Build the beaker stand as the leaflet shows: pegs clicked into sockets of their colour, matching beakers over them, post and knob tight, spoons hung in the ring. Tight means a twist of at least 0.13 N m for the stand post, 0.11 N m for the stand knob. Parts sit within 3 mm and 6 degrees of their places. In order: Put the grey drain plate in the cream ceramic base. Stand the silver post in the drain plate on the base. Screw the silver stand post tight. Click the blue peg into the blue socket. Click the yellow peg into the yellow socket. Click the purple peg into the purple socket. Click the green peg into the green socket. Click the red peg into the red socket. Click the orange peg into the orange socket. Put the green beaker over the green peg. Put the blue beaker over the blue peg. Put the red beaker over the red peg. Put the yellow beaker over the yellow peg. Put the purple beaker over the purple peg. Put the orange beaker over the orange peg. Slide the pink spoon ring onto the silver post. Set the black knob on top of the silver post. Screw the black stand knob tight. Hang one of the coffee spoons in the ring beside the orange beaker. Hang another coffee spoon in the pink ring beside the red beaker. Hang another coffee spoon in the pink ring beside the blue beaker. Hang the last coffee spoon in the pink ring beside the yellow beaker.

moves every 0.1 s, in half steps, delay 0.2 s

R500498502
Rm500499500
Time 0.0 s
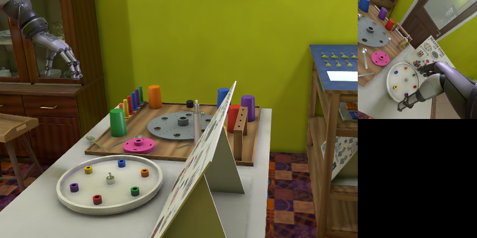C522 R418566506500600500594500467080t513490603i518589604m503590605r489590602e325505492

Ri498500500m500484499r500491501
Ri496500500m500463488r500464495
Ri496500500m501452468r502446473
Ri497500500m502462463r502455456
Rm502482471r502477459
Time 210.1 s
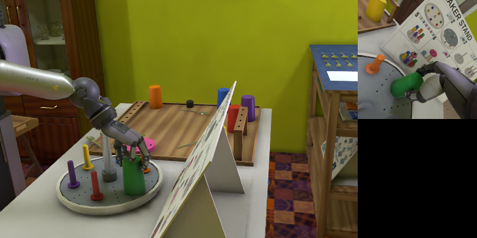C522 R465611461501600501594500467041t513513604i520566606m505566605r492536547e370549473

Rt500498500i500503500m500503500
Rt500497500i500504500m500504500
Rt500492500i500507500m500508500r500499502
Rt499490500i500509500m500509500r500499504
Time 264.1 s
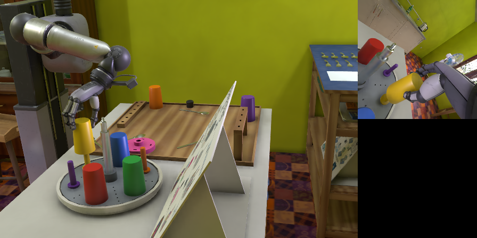C522 R430598490483597484426477437042t513510605i520565606m506565605r491536547e387540539

R498548502
R500526502t502513499i499494499
hold
hold
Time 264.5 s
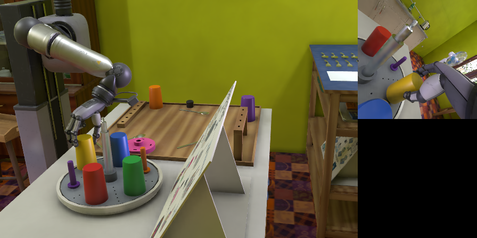C522 R430609490483597485426477437042t513510605i520565606m506565605r491536547e389542538

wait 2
R498500504
R498504504502500500500
R498506504
R498508502
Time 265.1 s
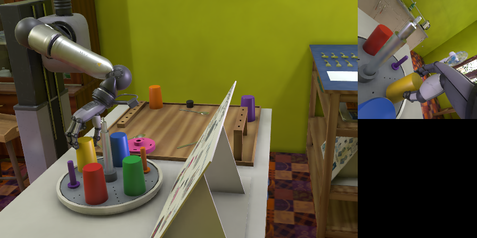C522 R430610490484597485426478437042t514510605i520565605m506565605r491536547e390543538

hold
hold
hold
R500498502
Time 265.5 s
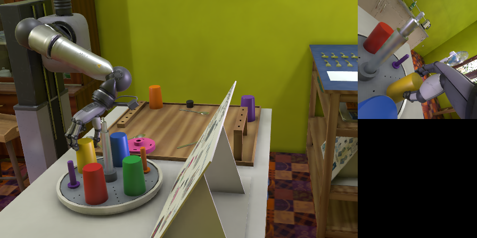C522 R430611490484598485426478437042t514510605i520565605m506565605r491536547e390543538

R500494502502500500500t500513498
R500498502
R500502502
hold
hold
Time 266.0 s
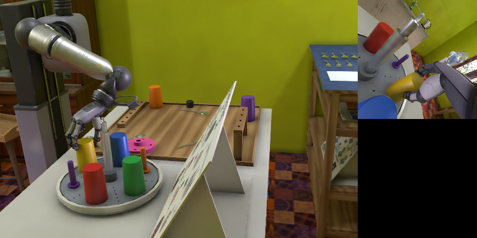C522 R430611490484598486426479437042t514510605i520565605m506565605r491536547e390543538

hold
Rt500510499i499496499m500496499
Rt500503500i500499500m500499500
Rt500499500i500501500m500501500
Rt500498500i500502500m500502500
Rt500497500i500503500m500503500
Rt500496500i500504500m500504500
Rt500490500i500511500m500511500r500499504
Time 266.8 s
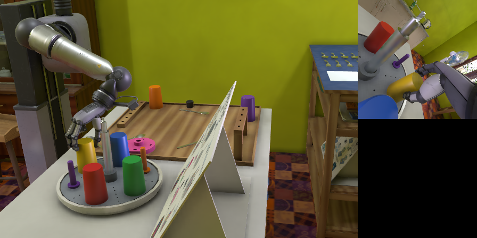C522 R430611490484598486426479437045t513508604i520566605m506567605r491536547e390543538

Rt499493500i500510500r501498505
Rr501498506
Rr500499505
hold
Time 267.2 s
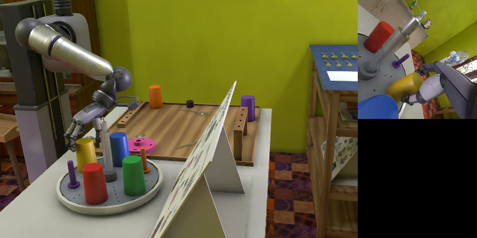C522 R430611490484598486426479436062t513501605i520576605m506576605r491535550e390543538

Rr500500502
R498494502
R498482502r500500501
R500466502e488496499
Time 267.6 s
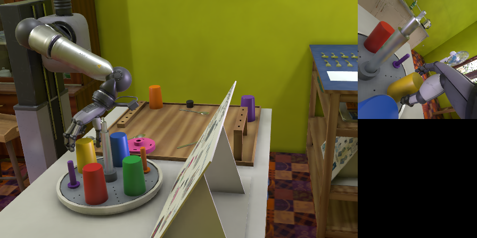C522 R430611490484598486426479436066t513500605i520578605m506578605r491534555e390543538

R502440504500498500500e484490500
R509418509500496500500e482484502
R524420522498488502500e491474507
R542436536498478502500
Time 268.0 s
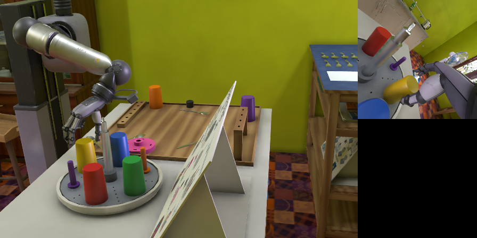C522 R430605490484598486426479436066t512500604i520578605m506578605r491534555e389542538

R564464553498468502500
R581486566500460500500
R590500573500454500500
R595504576500452500500
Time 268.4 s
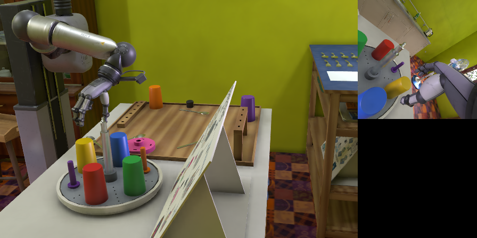C522 R438595496485598484435478427066t512500604i520578605m506578605r491534555e389538539

R595506576500452500500e548484519
R595506576500452500500e551486521
R595508576500452500500e551488523
R595506576498452500500e551488525
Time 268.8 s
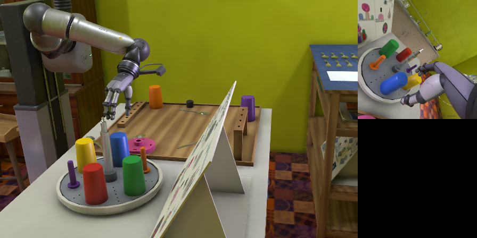C522 R454596508490597480458478412066t512500604i520578605m506578605r491534555e396534543

R595506576498452500500
R595506576500452498500
R595508576500452500500
R593506577500452498500
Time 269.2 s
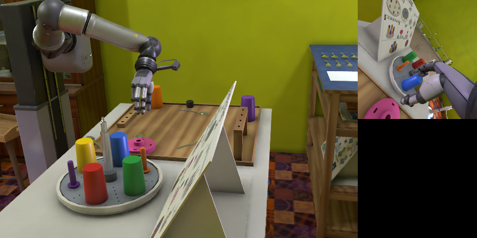C522 R471597520495597477484477404066t512500604i520578605m506578605r491534555e405532547

R593506577500452498500
R592506575500452498500e545504529
R594506574500452500500e547510529
R594506574498452500500
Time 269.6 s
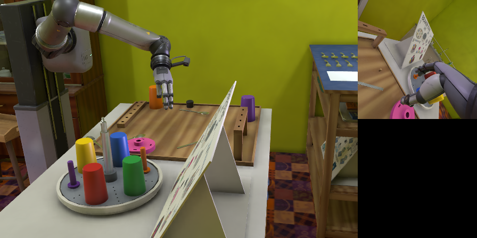C522 R487599532502597477511477403066t512500604i520578605m506578605r491534555e414530552

R594506574498450498500
R595506576500450498500
R593506577500452498500
R593506577500452498500
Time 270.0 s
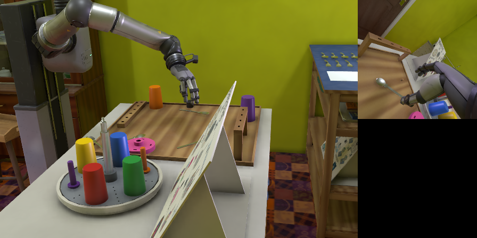C522 R503600544509597477537476410066t512500604i520578605m506578605r491534555e422532558

R592508575500452498500
R594506574500452498500e542532536
R594506574500452498500e542536538
R594506574500452498500e542542540
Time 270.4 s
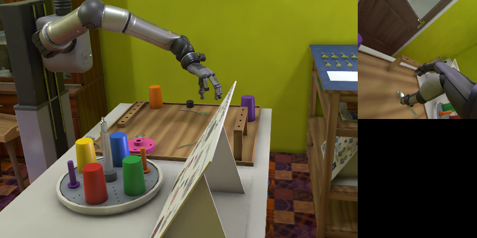C522 R520602557515597481560476424066t512500604i520578605m506578605r491534555e430534564

R594506574500452498500
R592506575500452498500
R590504571500454498500
R583504565500456498500
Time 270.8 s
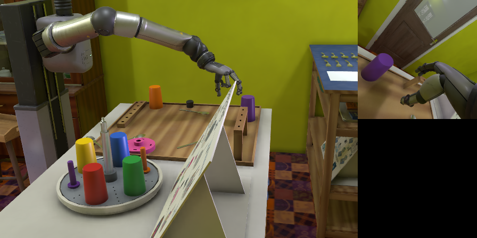C522 R536603569520597486579476444066t512500604i520578605m506578605r491534555e438541571

R566504553500466498500
R546502539500474496500
R524500522
hold
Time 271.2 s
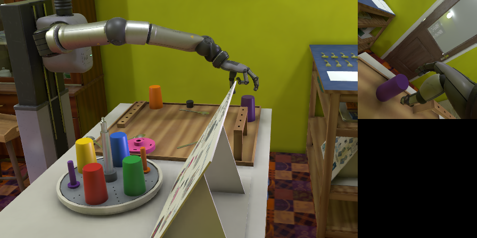C522 R550604579523597491590475464066t512500604i520578605m506578605r491534555e445551581

hold
R500498502
hold
hold
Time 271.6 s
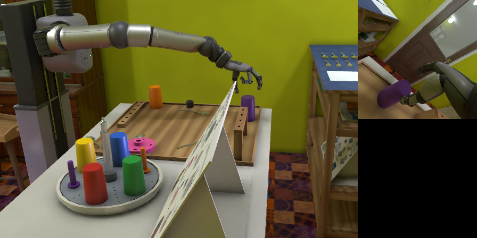C522 R552604581525597492591474468066t512500604i520578605m506578605r491534555e446554584

hold
R498508502
R498520502
R498538502498500500500
R500548502
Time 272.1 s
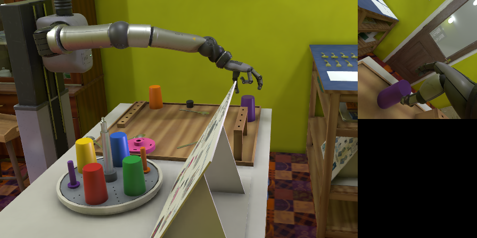C522 R552605581525597492591474468066t512500604i520578605m506578605r491534555e446554584

R498548502
R498538500500500500500
R498522502
hold
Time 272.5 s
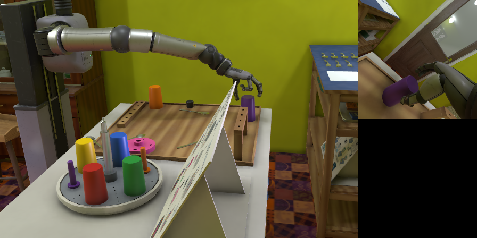C522 R552612581524597491591474468066t512500604i520578605m506578605r491534555e447559586

R498502502
hold
hold
hold
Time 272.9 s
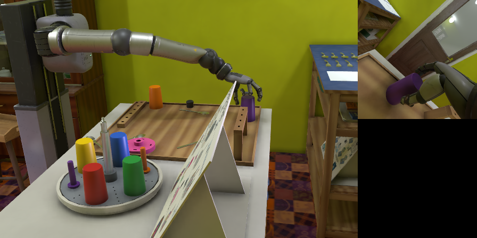C522 R552615581524597491591474468066t512500604i520578605m506578605r491534555e447561587

hold
R496498500
hold
hold
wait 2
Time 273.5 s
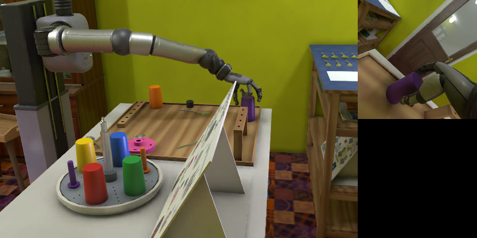C522 R552615580524597491591474468066t512500604i520578605m506578605r491534555e447560586

Rt500505500i500495500m500495500
hold
Rt500505500i500495500m500495500
Rt500505500i500495500m500495500
Rt500505500i500495500m500495500
Ri500495500m500495500
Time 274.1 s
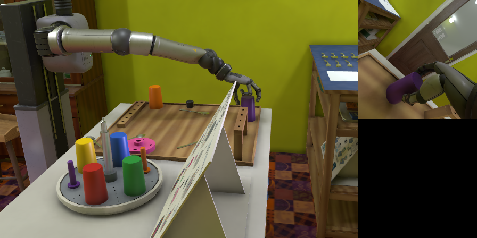C522 R552615580524597491591474468056t513504605i520573605m506573605r491534555e447560586

Rt500504500i500495500m500495500
Rt500504500i500495500m500495500
Rt500504500i500495500m500495500
Rt500501500i500499500m500499500
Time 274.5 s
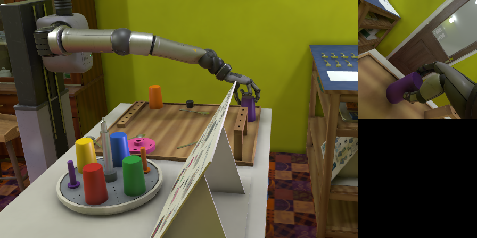C522 R552615580524597491591474468046t513509605i520567605m506567605r491534555e447560586

Rt500506500i500498500m500498500r500500499
Rt501511499i499497500m500497499r500500497
R496492500t501513499i499495500m500495499
R492484499500502500500t501513498i499493499m499493498
R475472493500510500500r500500498
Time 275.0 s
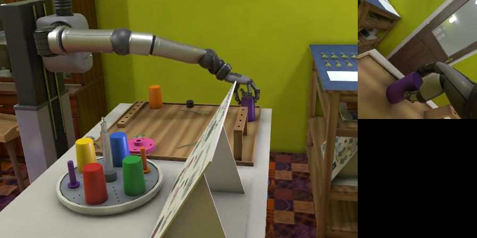C522 R552615580524597491591474468043t513510605i520566606m506566606r491534554e447560586

R452464483500520500500r500500498e479432452
R425462472500532500500r500500498e467416439
R404466464500540500500e457414436
R391472459500546500500t500513499r500501498e453424441
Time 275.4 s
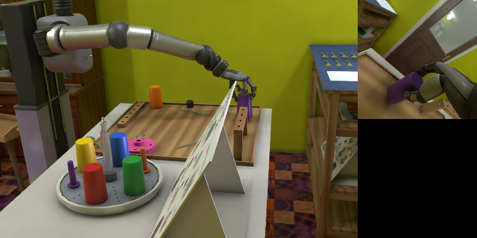C522 R547611579523597490589474462042t513510604i520565605m505565605r491534551e445554582

R387476456500548500500
R385478456500548500500
R384478454498550500500r500501498
R384478454498550500500
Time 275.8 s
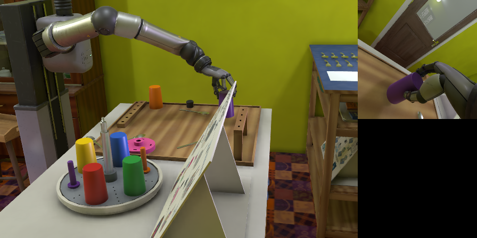C522 R530607572520597484576474440042t512510604i520565605m505565605r491535549e438541572

R386478452498550502500
R390476447500550502500e452468463
R395474439500550502500e449476459
R402472430500550502500
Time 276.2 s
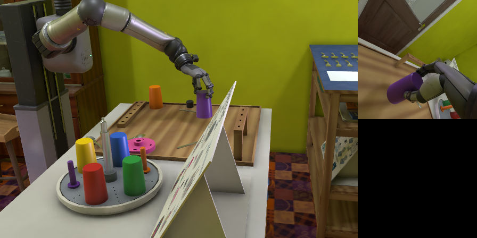C522 R511603563516596479556474422042t512510605i520565605m505565605r491536548e430532566

R405470424500550502500
R409470421500550502500
R409468421500550502500
R411468421500550502500e446494466
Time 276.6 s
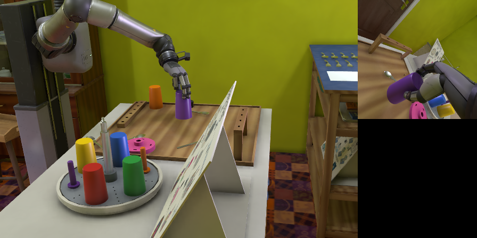C522 R494599552509597476532474409042t512510605i520565605m505565605r491536547e421528559

R411468421500550500500e444498464
R411468421498548500500e444500466
R411468419498548500500e442500468
R411468419498548502500e442504470
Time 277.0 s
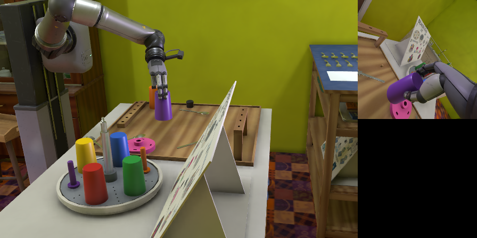C522 R479594538502597475505475403042t512510605i520565605m505565605r491536547e412526553

R411468419500550502500
R411468419500550500500
R413470419500548500500
R414474415500542500500
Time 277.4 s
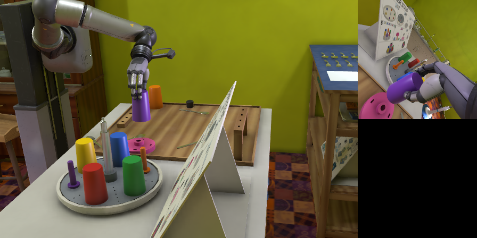C522 R463589524494597475478474406042t512510605i520565605m505565605r491536547e402527548

R420478408498536502500e447522476
R425484397498524502500
R430492389498514500500
R433496384
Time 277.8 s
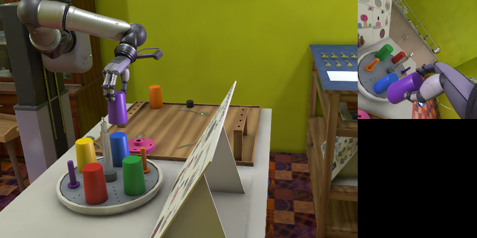C522 R449585509488597477456474414042t512510605i520565605m505565605r491536547e392529544

R435498382e452534481
R437498380e458538482
R437498380e468536485
R442504388e479532488
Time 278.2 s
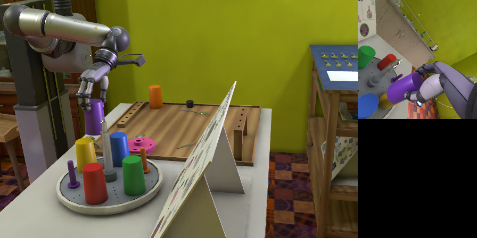C522 R438584490488597478452475416042t512510605i520565605m505565605r491536547e383534541

R447516403
R462526428
R475532456
R490526479t499513498m501494499r500501499
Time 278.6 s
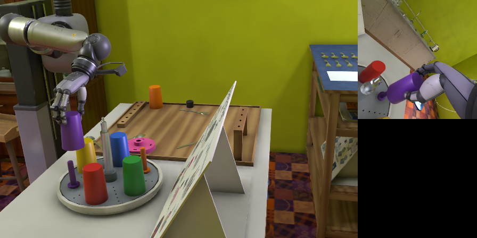C522 R428586471488597478452475416042t512510605i520565605m505565605r491536547e378539538

R495514494500500500500
hold
R500500502
hold
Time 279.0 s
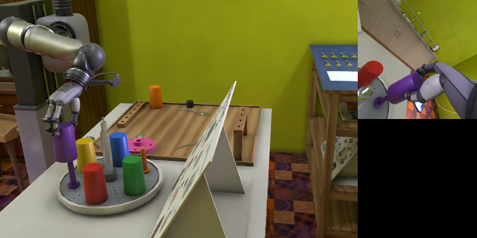C522 R426590467487597478453474416042t511510604i520565605m506566605r491536547e378542538

Rt502513499
hold
R500504504500500498500
R502516504
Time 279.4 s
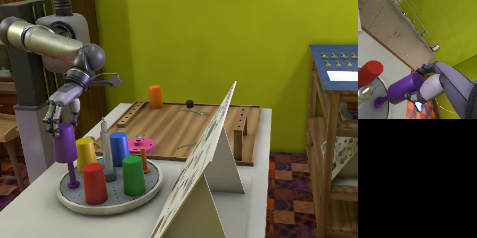C522 R426590467487597478453474416042t511510604i520565605m506566605r491537547e379542538

R502538504502500496500
R502558504502500496500
R500576504502500496500
R500582504e511528493
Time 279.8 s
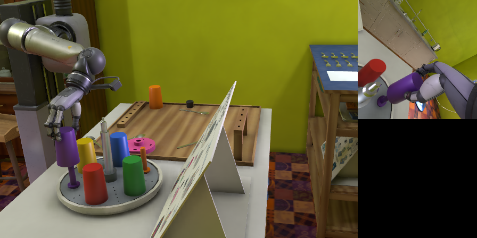C522 R426594467489597478452475416042t512510605i520565605m506565605r491537547e379543537

R500570502
R500550502
R500526502
hold
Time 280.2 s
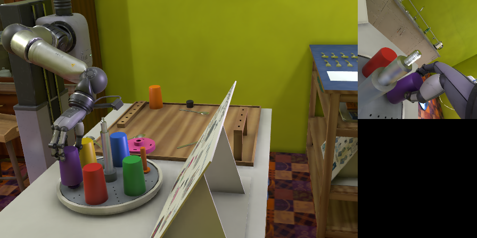C522 R426607467490597479452476416042t512510605i520565605m506565605r491537547e380546537

Rt502513498
hold
hold
hold
